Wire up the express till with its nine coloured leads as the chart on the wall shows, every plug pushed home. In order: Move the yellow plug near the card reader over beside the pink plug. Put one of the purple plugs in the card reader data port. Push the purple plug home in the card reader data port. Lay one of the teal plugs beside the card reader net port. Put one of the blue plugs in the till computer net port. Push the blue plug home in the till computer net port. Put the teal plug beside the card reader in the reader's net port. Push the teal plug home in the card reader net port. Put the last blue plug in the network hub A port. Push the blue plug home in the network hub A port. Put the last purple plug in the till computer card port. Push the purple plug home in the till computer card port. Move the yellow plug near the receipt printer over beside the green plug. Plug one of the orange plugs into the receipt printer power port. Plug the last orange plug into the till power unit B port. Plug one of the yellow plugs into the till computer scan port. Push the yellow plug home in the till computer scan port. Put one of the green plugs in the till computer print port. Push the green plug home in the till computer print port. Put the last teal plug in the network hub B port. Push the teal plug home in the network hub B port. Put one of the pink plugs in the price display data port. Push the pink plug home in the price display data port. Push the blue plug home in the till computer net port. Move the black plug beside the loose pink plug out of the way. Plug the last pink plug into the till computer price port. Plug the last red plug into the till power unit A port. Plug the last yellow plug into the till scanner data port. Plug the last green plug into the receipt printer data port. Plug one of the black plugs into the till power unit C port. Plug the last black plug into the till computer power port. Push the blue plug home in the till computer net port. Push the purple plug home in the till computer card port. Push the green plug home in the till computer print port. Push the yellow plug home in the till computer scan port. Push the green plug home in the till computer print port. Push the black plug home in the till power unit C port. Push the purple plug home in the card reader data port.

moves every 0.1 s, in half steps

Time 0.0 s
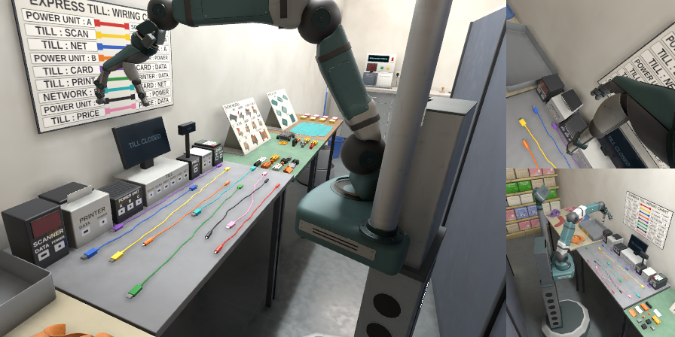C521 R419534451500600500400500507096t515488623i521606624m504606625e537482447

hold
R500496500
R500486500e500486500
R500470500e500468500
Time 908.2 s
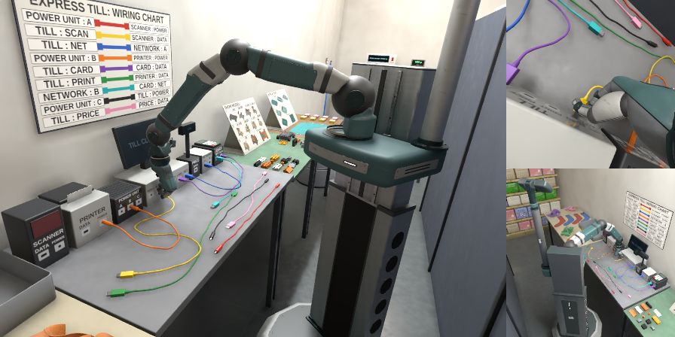C521 R422626505450580534566560455000t546547616i520544619m505536571e490505485

R517500494i500496498
R511500495i499491495
Ri498488493
Ri497488491
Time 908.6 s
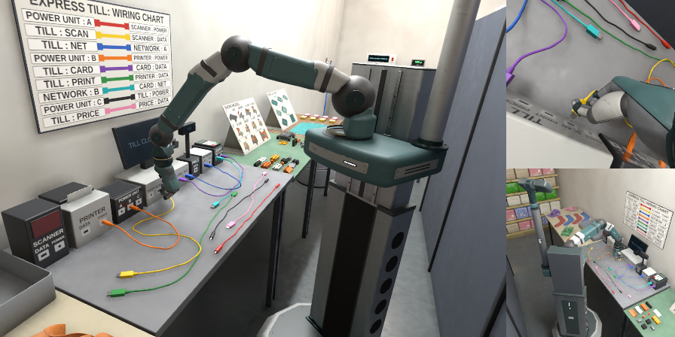C521 R425626504450580534566560455000t547546616i520537615m505536571e490503485

Ri499495495
Ri501504502
Ri502509506
Rt505500499i502510507
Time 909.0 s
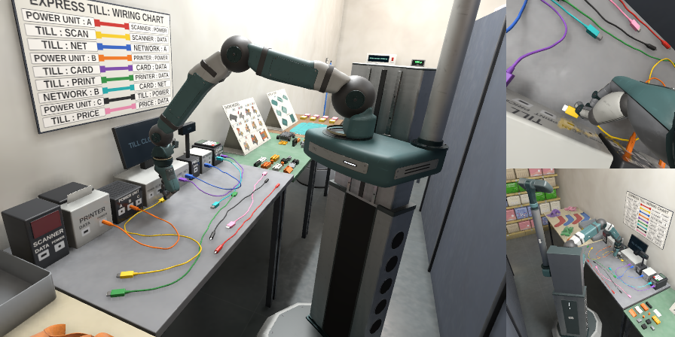C521 R425626504451580534566560455000t539546617i519537613m505536571e490503485

Rt510500497
Rt510500497
Rt509501497
Rt509501497
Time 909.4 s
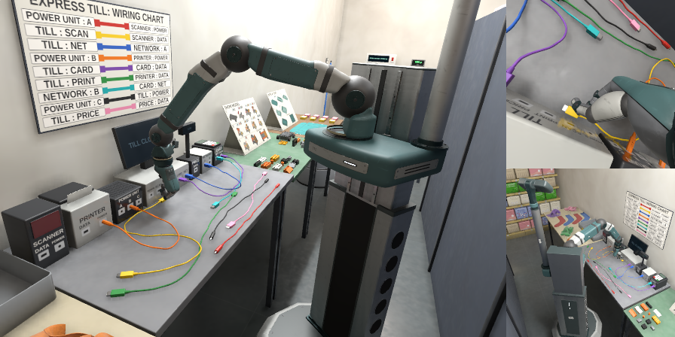C521 R425626504451580534566560455000t550547614i520543617m505536571e490503485

Rt509501497
Rt509501496
Rt509501496
Rt507501496
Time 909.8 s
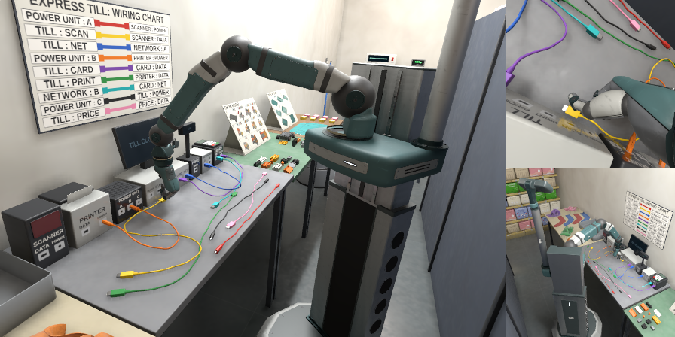C521 R425626504451580534566560455000t561548610i520543617m505536571e490503485

hold
hold
R513484495500516500500
R526468489500532500500
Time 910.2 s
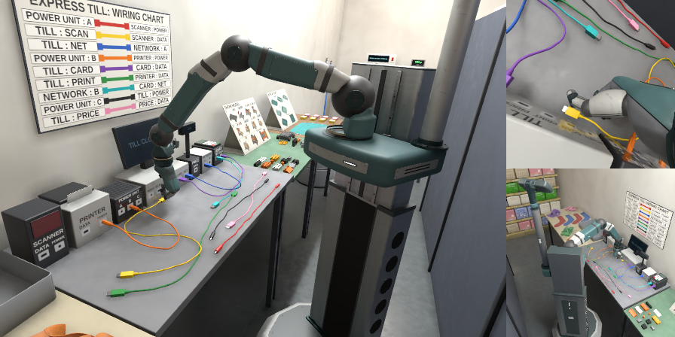C521 R426625504452580536564560452000t565548608i520543617m505536571e490501484

R533458485500540500500
R536456487500542500500
R534458487500540498500
R528466489500534498500
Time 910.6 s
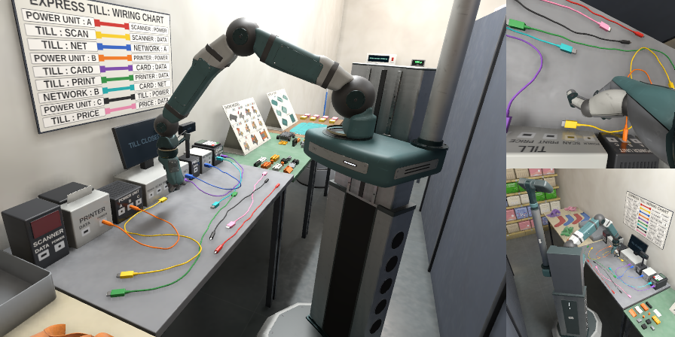C521 R434616501465580549547560435000t565548608i520543617m505536571e494491482

R517480494500520500500
R506494499500508500500
R500500500
hold
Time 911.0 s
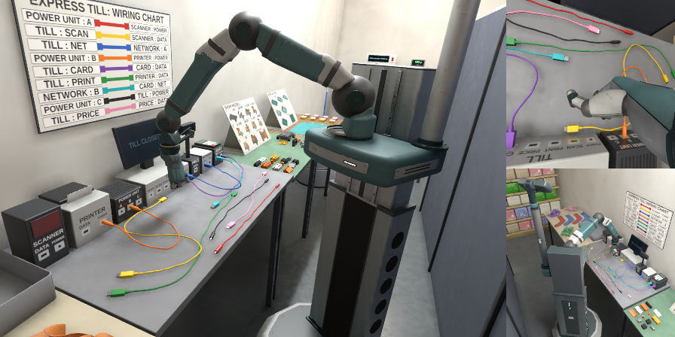C521 R436613500470580552540560431000t565548608i520543617m505536571e495488482

hold
hold
Rt489505506i501508506
hold
Ri500508505
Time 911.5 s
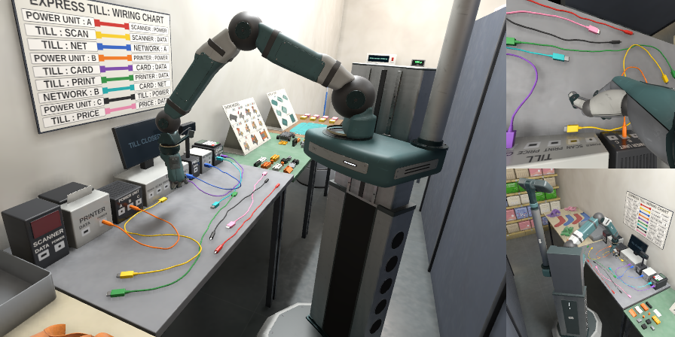C521 R436613500470580552540560431000t558551612i521549622m505536571e495488482

Rt496502501i500506503
hold
hold
hold
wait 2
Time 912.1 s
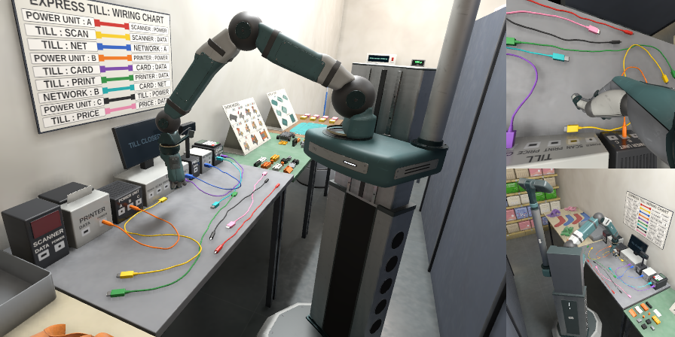C521 R436613500470580552540560431000t554553613i521554625m505536571e495488482

R484510504500488500500
R468522506500474500500
R459530508500466500500
R455534509500464500500
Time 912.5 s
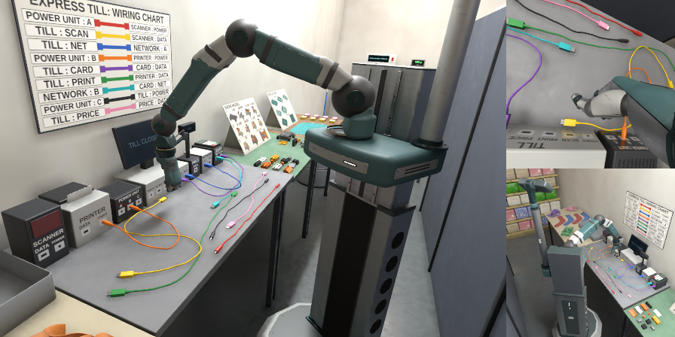C521 R430617501462580546551560438000t554553613i521554625m505536571e493494483

R455534509500462500500
R455534509500462502500
R463530509500470502500
R473526507500480500500
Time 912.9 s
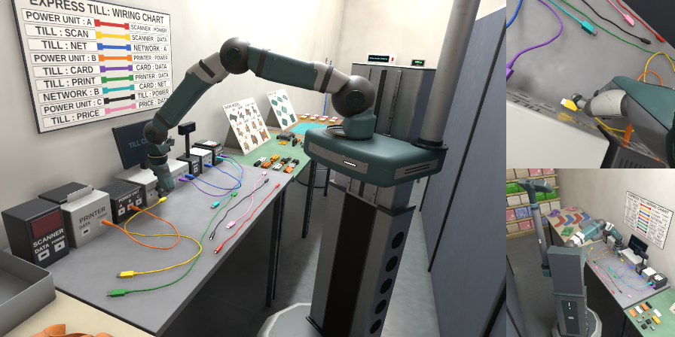C521 R420624503451580535565560453000t554553613i521554625m505536571e489505484

R484526504500490500500
R492524502
R498520500
R504514499
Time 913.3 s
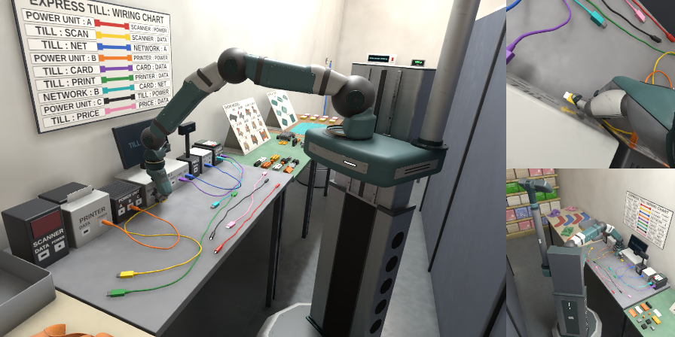C521 R418629503450580533567560456000t554553613i521554625m505536571e488511484

R508508498
R511504495i501502501
R509504496t500500499i501505502
Ri502509504
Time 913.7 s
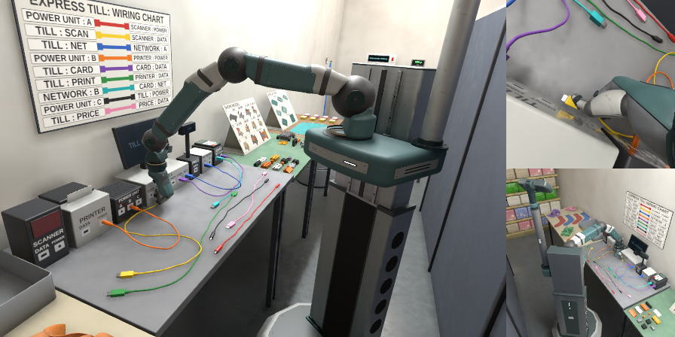C521 R419630503450580533567560456000t554553613i521551624m505536571e488510484

Rt499500498i501512504
Rt498503496i501515504
R506504500t500501500i501517503
R517506496t501500502i500514502
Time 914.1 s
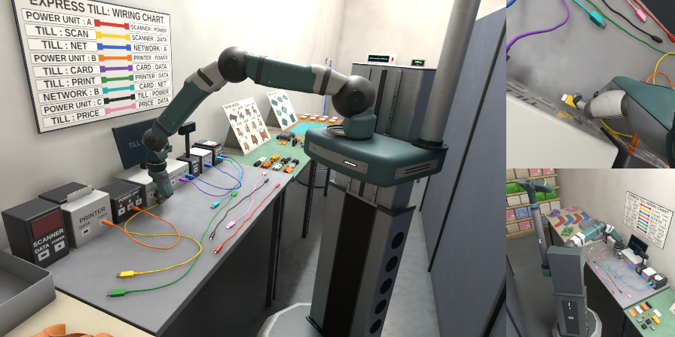C521 R419630503450580533567560456000t552554610i521553626m505536571e488510484

R530506488i499513501
R537504484i500513500
R541504484i500511501
R541504484t500499499i502509503
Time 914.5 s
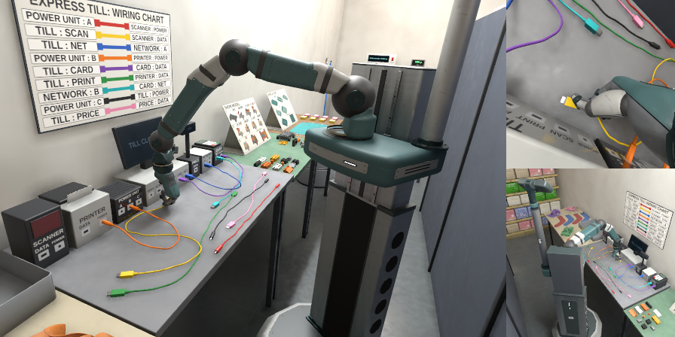C521 R426630500449580533567560456000t554553613i521557624m505536571e489505483

R541504484t499500497i502501502
R539504484i501492500
R535502485t499500500i500489498
R522494490t501500502i499488497
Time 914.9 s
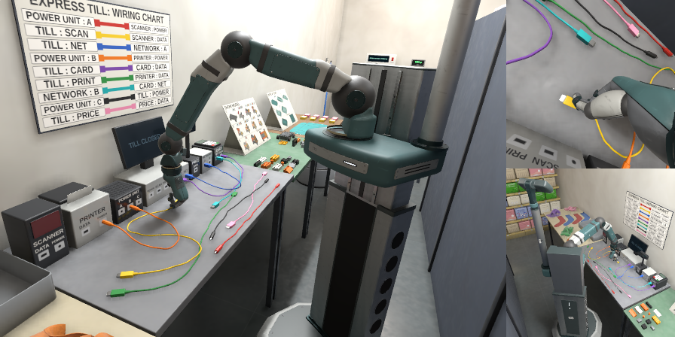C521 R434630497450580533567560456000t553553611i522550624m505536571e490500481

R509484496t501500502i500500501
R498472500i500507502
R495468503i500509503
R497478503
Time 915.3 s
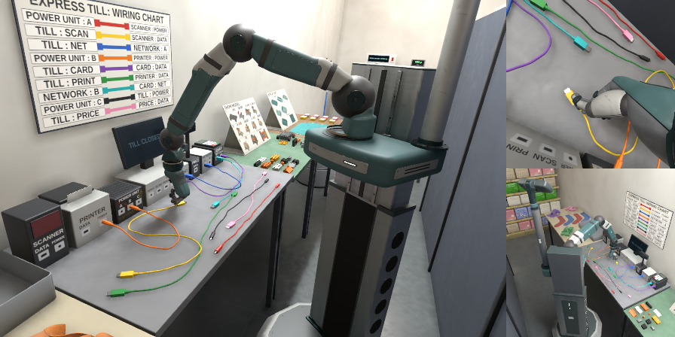C521 R435626496450580533567560456000t554553613i522550624m505536571e492495481

R498492500i500503501
hold
Ri500501500
R500500500500502500500
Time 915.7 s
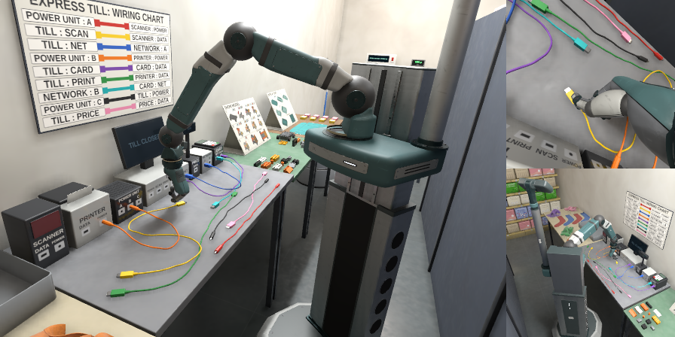C521 R434624497450580533567560456000t554553613i521554626m505536571e492495481

R498498500500516500500
R494496501500534500500
R493496504500546500500
R493496504500550500500
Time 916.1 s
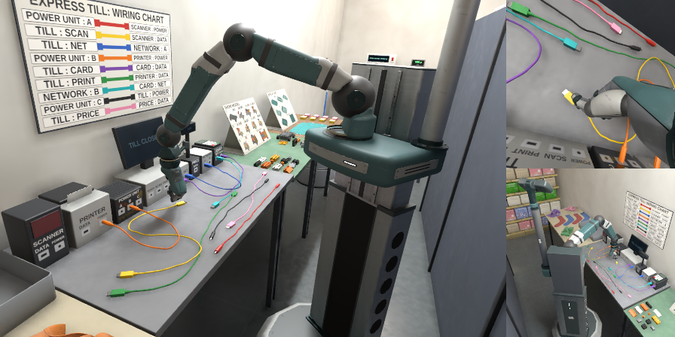C521 R434624497456580541559560446000t554553613i521554625m505536571e492496481

R491496504500552502500
R491496504500552502500
R491496506500552500500
R489494507500552500500
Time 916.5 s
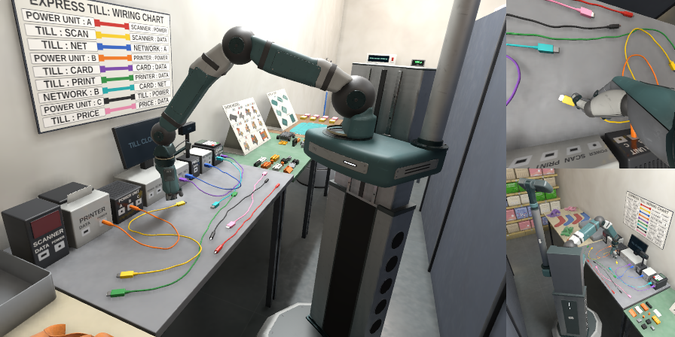C521 R433623499477580556530560426000t554553613i521554625m505536571e491498481

R489496507500552500500
R491496506500552500500
R492496508500552500500
R490494509500552500500
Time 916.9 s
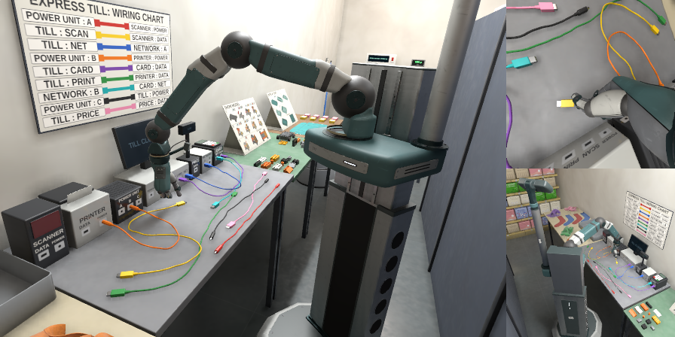C521 R432622501500580560499560420000t554553613i521554625m505536571e490501482

R490494509500552500500
R490496509500552500500
R492496508500552500500
R490496509500552500500
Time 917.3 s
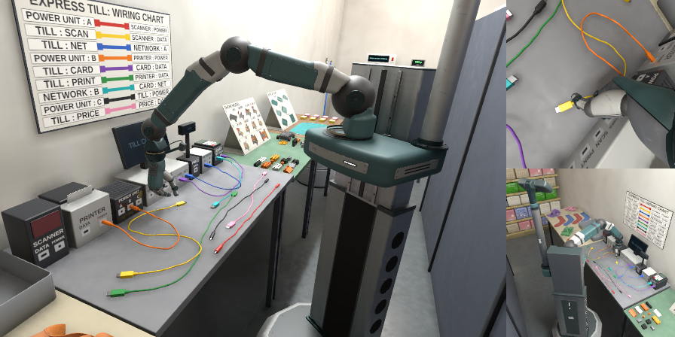C521 R431621502521580556473560425000t554553613i521554625m505536571e490504484

R490494511500552500500
R490496511500552502500
R492496510500546500500
R494496508500538500500
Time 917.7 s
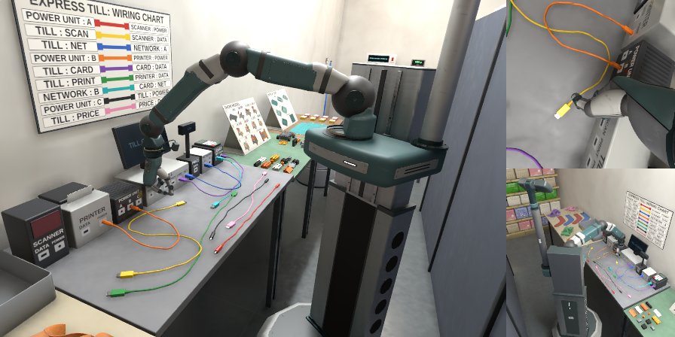C521 R429620504541580544446560441000t554553613i521554625m505536571e489507486

R497498505500522500500
hold
R500500500
hold
Rt498500501i499492495m501500499
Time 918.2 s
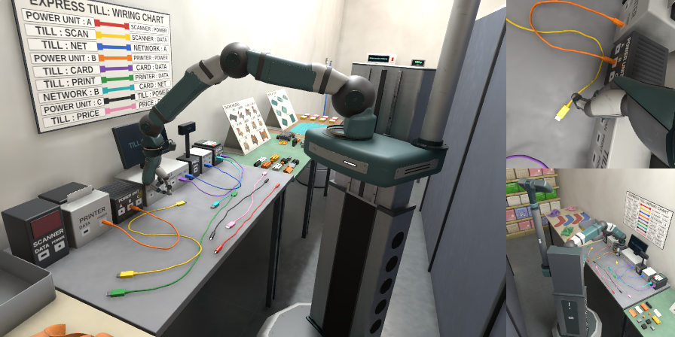C521 R429620504546580539439560449000t554553613i521554625m505536570e489507487

Rt500500501
Ri499492495
Rt501500500i500497498
Rm499500501
hold
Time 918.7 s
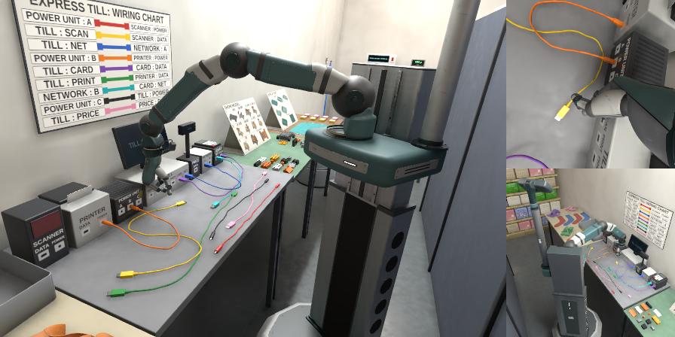C521 R429620504546580539439560449000t554553613i521545620m505536570e489507487

Rm498500502
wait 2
Rm501500500
Rm502500499
Rm503500498
Rm503500497
Rt494502501
Rt500502499m500500499
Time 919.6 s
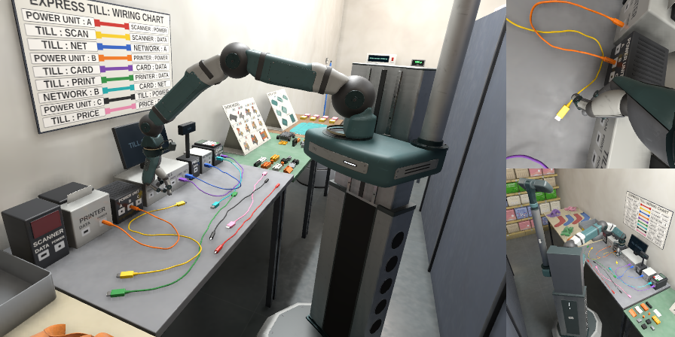C521 R429620504546580539439560448000t552554614i521545620m508536569e489507487

Rm497500501
Rm495500503
Rm495501504
Rm497501504
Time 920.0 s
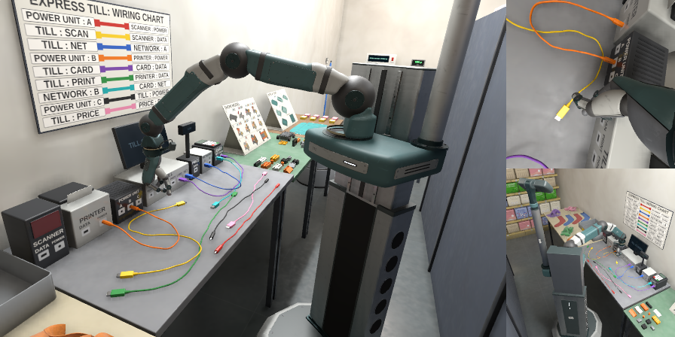C521 R429620504546580539439560449000t554555612i521545620m503537572e489507487

Rm501500500
Rm503500498
Rm506499496
Rm507500496
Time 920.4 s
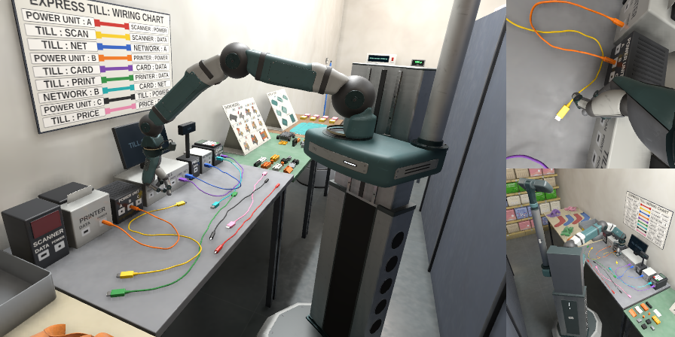C521 R429620504546580539439560449000t554555612i521545620m507536570e489507487

Rm506500497
Rm502500498
Rm497499501
R502502501m493500504
R512512505500502500500m494501507
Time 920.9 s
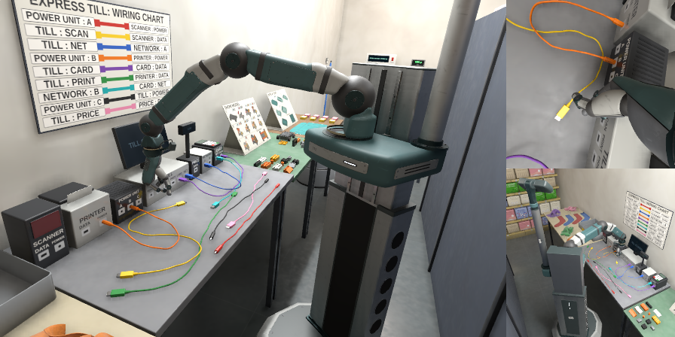C521 R429620504546580539439560449000t554555612i521545620m509536568e489507487

R523524511500502502500m495501505
R533534515m499500500
R535536516500502500500m501500498
R528536514m502500497
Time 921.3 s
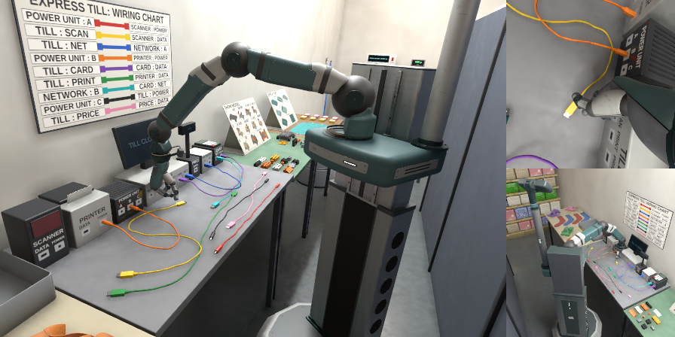C521 R434625507546580538438560449000t554555612i521545620m503537573e490507489

R517534510
R509530504m501500499
R502524501
R500514500
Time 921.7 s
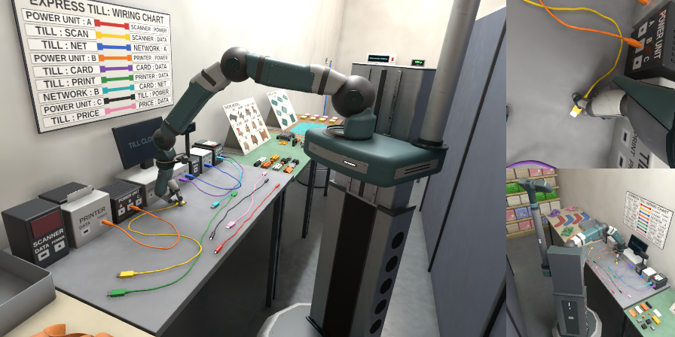C521 R438633509547580538438560450000t554555612i521545620m505537570e489511491

hold
Rt499500498
Rt500495500
Rt501494502
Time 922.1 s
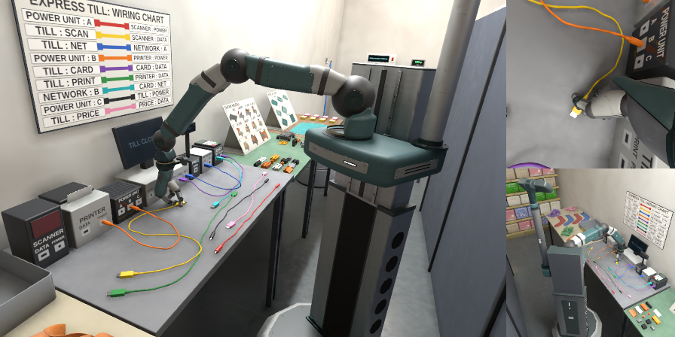C521 R438633509547580538438560450000t554553611i521545620m505537570e489511491

R501502498t501495502
R503502497t500501500
Ri500502500
Rt499504499
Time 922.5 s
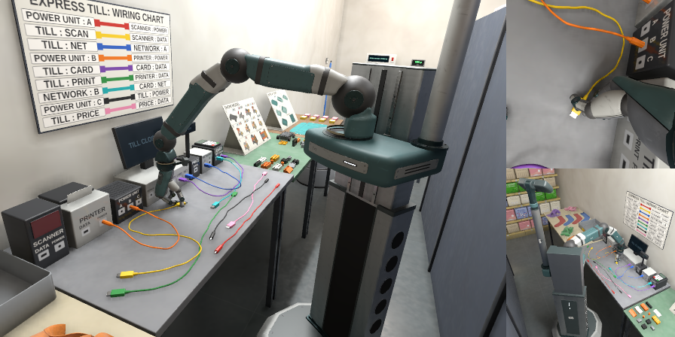C521 R438633508546580538438560450000t555550613i520544619m505537570e489511490

Rt499505498i500504501
Rt499505498i500504502
Ri500503502
Rt493496504i500501501
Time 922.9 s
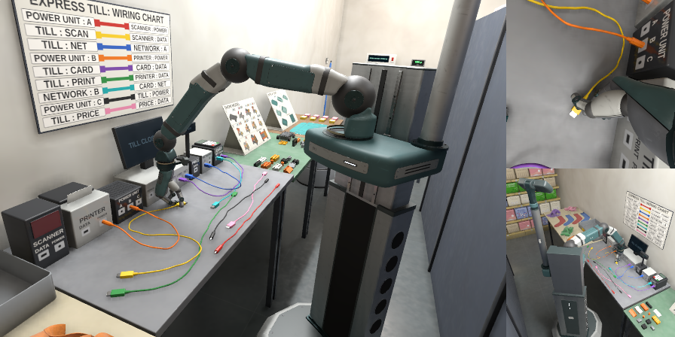C521 R438633508546580538438560450000t555552612i520546619m505537570e489511490

Rt493491507i500500501
Rt494487508
Rt498486506i501499500
Rt500488504
